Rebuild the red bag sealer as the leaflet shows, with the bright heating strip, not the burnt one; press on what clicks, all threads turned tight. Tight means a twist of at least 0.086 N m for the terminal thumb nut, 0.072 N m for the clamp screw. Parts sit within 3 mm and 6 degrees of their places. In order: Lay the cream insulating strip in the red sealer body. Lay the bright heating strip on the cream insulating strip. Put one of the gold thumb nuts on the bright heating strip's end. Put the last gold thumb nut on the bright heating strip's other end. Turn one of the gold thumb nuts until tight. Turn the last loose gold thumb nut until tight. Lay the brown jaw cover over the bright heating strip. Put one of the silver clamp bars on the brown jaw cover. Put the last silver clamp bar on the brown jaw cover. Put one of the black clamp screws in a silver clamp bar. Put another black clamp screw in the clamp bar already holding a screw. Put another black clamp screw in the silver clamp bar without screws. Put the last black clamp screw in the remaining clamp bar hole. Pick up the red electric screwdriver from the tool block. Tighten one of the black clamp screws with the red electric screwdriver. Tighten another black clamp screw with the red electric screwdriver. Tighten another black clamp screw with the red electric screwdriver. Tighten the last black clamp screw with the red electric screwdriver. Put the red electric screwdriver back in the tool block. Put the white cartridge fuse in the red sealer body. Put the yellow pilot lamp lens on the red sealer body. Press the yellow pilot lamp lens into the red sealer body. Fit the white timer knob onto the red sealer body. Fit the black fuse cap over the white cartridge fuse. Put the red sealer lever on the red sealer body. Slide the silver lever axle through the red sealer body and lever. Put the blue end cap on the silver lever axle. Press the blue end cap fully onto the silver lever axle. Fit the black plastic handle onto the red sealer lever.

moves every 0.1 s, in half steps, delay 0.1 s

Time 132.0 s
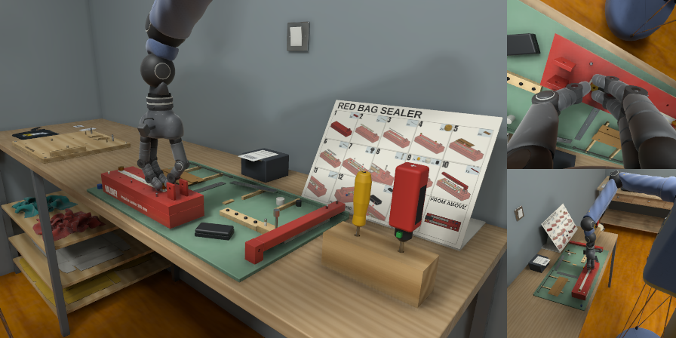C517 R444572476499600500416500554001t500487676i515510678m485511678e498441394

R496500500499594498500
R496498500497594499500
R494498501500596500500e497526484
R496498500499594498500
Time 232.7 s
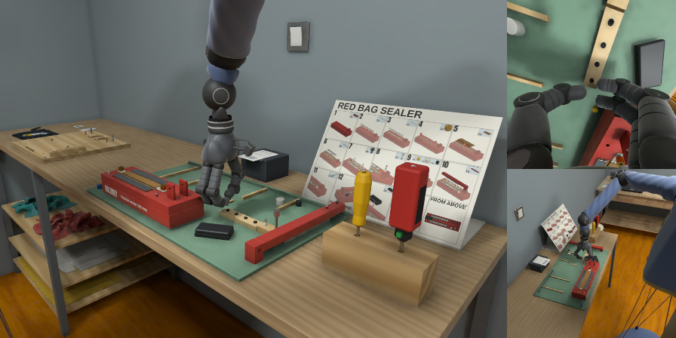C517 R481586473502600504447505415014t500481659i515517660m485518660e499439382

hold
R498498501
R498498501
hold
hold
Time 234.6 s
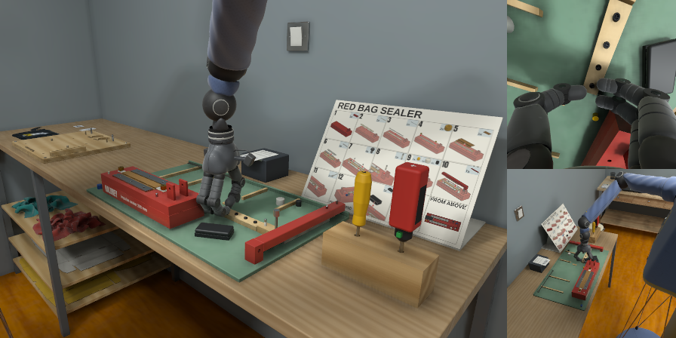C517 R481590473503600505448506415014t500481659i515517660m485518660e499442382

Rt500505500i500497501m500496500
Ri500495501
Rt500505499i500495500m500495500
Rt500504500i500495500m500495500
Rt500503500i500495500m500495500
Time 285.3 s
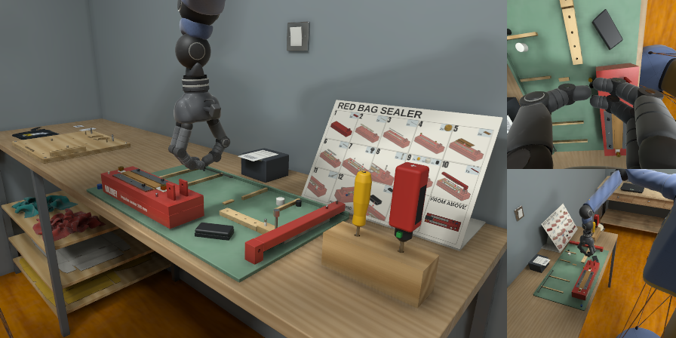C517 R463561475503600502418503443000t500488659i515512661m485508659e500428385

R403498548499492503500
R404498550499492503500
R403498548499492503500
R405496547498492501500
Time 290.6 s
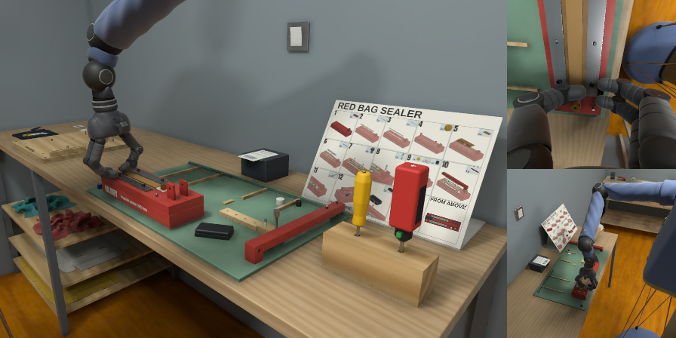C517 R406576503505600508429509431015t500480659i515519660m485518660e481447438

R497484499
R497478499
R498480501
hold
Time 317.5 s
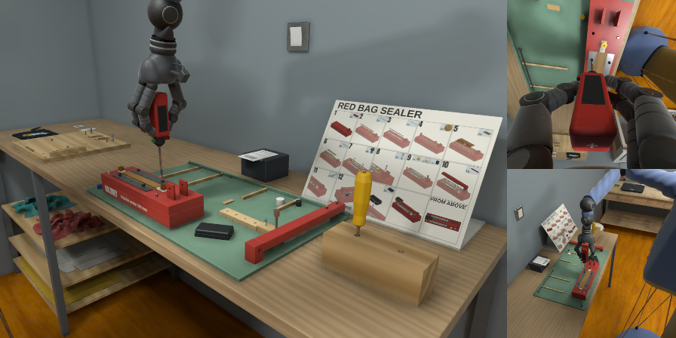C517 R440539489484598514434500425035t500471676i515529678m485529677e500418388

hold
R496496502
hold
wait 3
R496496502
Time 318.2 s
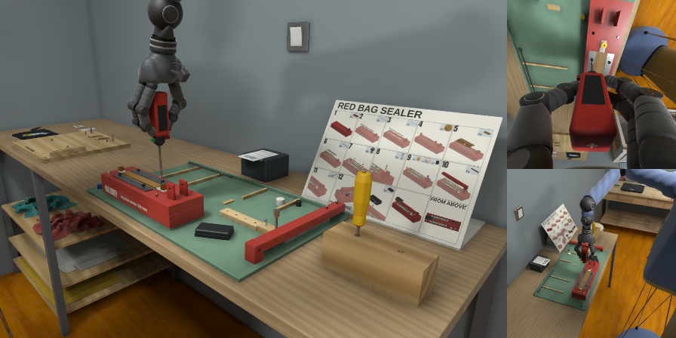C517 R439539490484598514434500425035t500471676i515529678m485529677e500419388

hold
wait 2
R478494519
R457490541500504500500
R440488562498506501500
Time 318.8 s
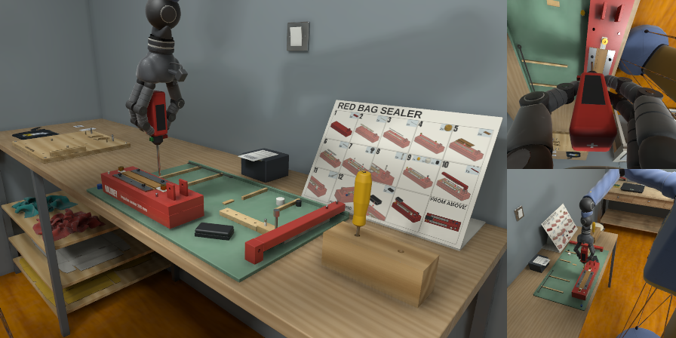C517 R435539494484598514433500425035t500471676i515529678m485529677e499419394

R432486572498506501500
R430488569500506500500
R438490561500504500500e480504577
R452498548500502500500e481508561
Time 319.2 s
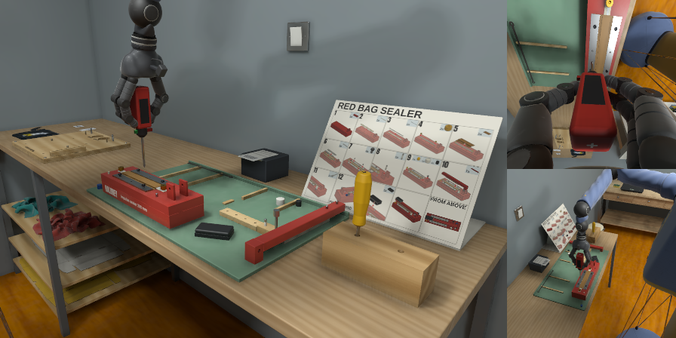C517 R421537508484598514430499428035t500471676i515529678m485529677e494421413

R468504532500502500500e487510539
R482500515
hold
hold
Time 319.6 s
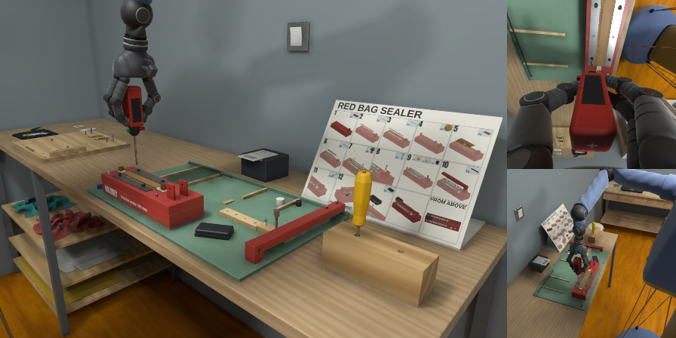C517 R417538513484598514430499429035t500471676i515529678m485529677e492422419

R498496501
hold
hold
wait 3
R501502497
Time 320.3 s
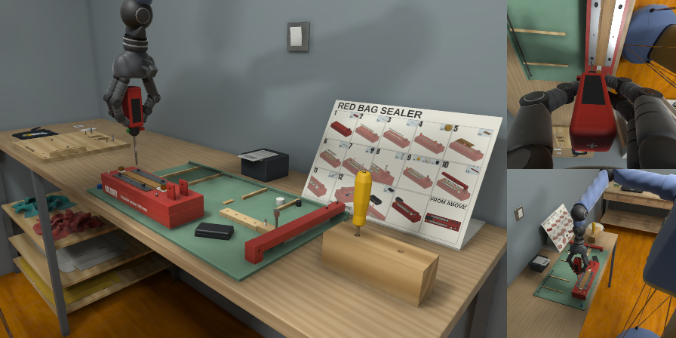C517 R417538513484598514430499429035t500471676i515529678m485529677e492422419

R504508494
R502506495
R499502498
R498504501
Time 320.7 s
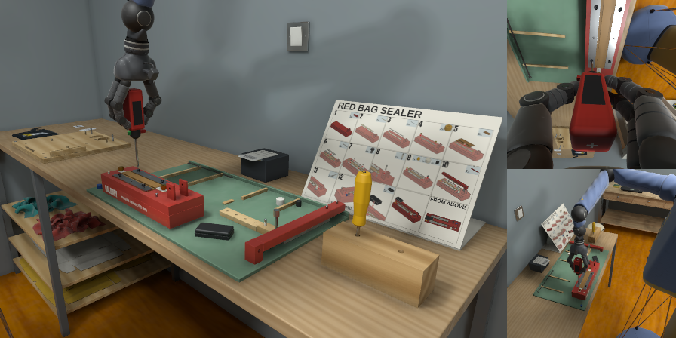C517 R418540512484598514430499429035t500471676i515529678m485529677e493423418

R496508502
R496508500
R497508499
hold
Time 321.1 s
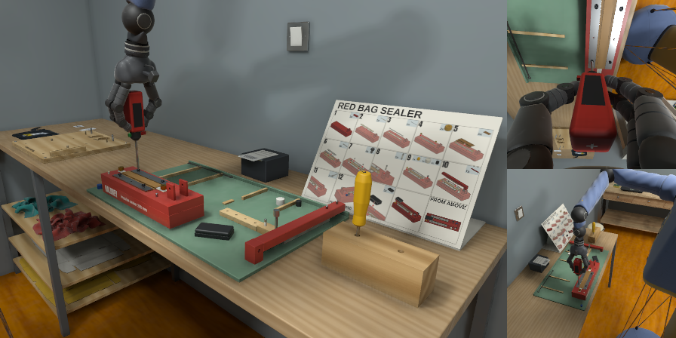C517 R418541512484598514430499429035t500472676i515529678m485529677e493424418

hold
hold
hold
hold
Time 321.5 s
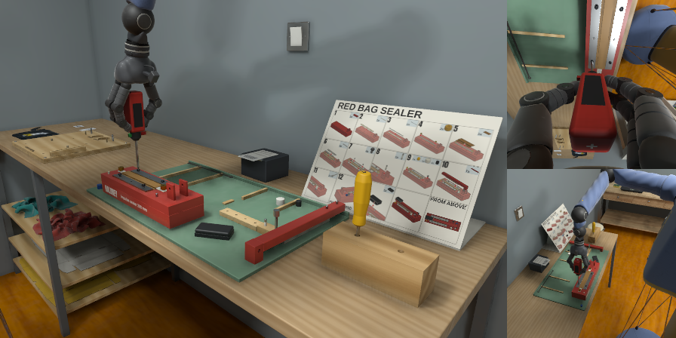C517 R418541512484598514430499429035t500472676i515529678m485529677e493424418

hold
R496508500
hold
Rt500528489m500476491
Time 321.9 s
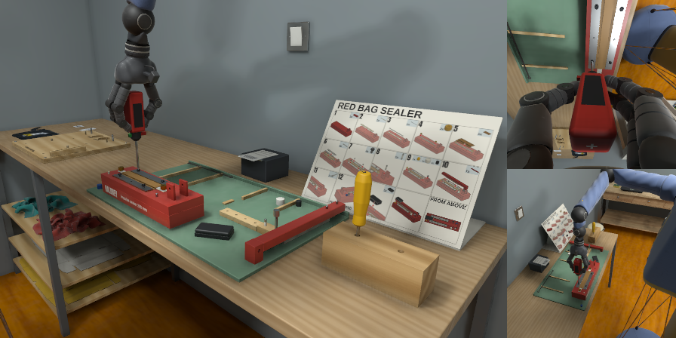C517 R418541512484598514430499429035t500472676i515529678m485529677e493424418

hold
hold
hold
hold
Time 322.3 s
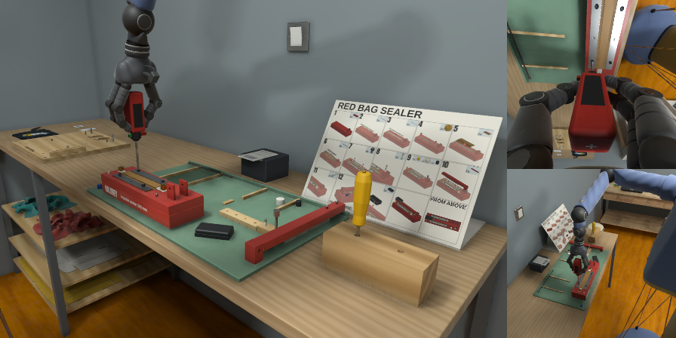C517 R418542512484598514430499429035t500471676i515529677m485529677e493424418

hold
hold
R497506499
hold
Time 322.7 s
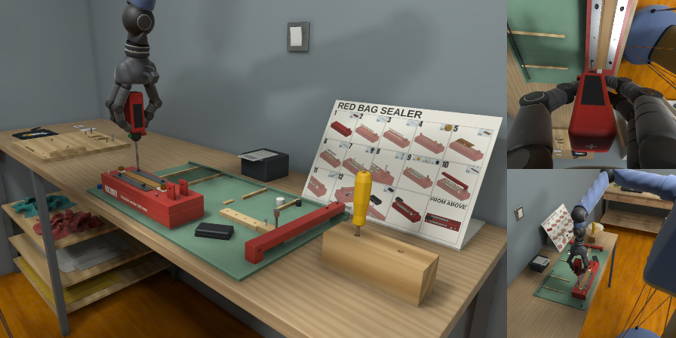C517 R418542512484598514430499429035t500471676i515529678m485529677e493424418

hold
R496506500
hold
hold
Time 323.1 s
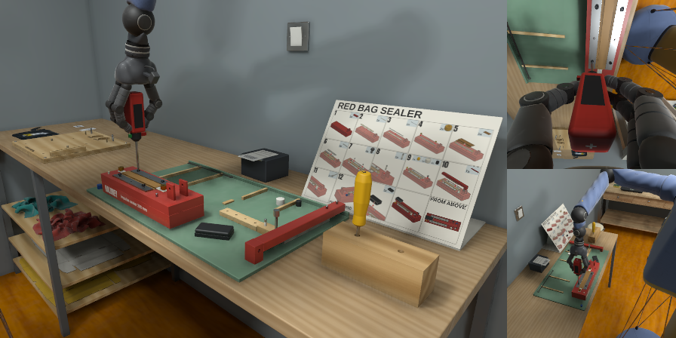C517 R418542512484598514430499429035t500471676i515529677m485529677e493425418

hold
hold
hold
R496506500
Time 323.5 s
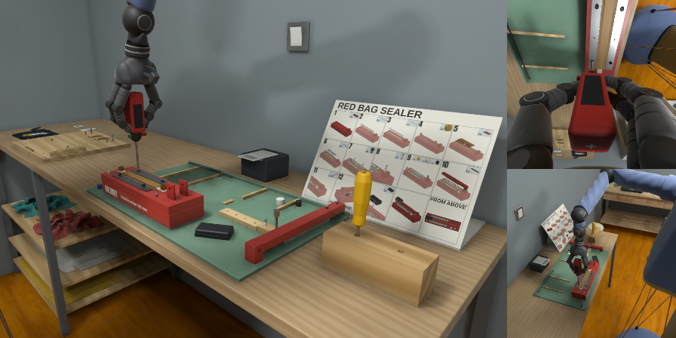C517 R418542512484598514430499429035t500471676i515529678m485529677e493425418

hold
hold
R497506497
hold
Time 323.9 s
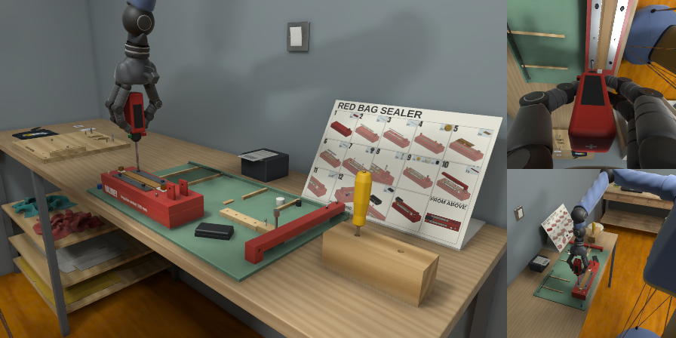C517 R418542512484598514430499429035t500471676i515529677m485529677e493425418

hold
R496506500
hold
hold
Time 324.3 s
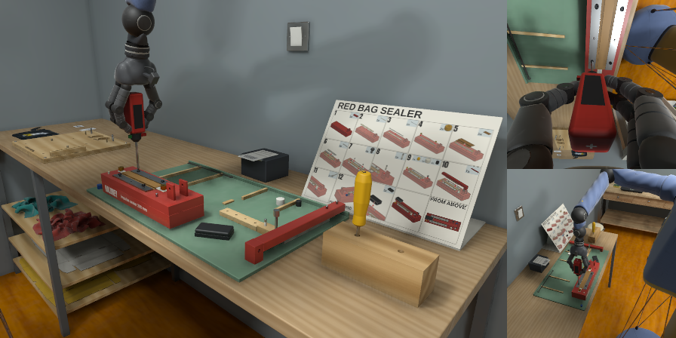C517 R418542512484598514430499429035t500471676i515529677m485529677e493425418

hold
hold
hold
hold
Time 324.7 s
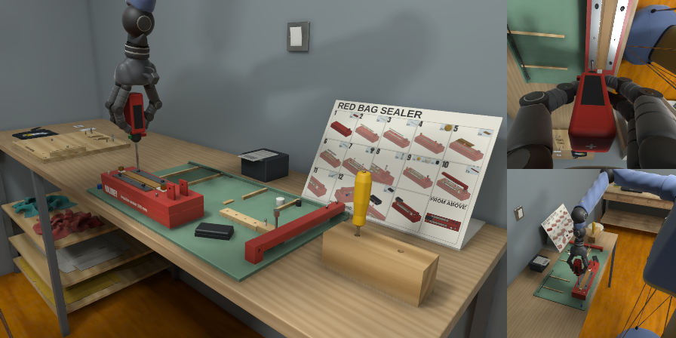C517 R418542512484598514430499429035t500471676i515529677m485529677e493425418

R496506500
hold
hold
hold
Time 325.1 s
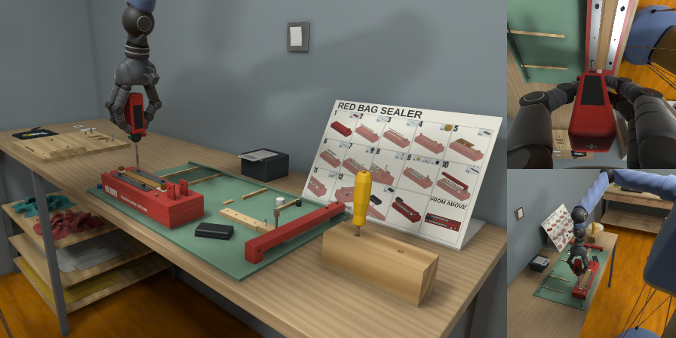C517 R418542512484598514430499428035t500471676i515529677m485529677e493425418

hold
hold
hold
hold
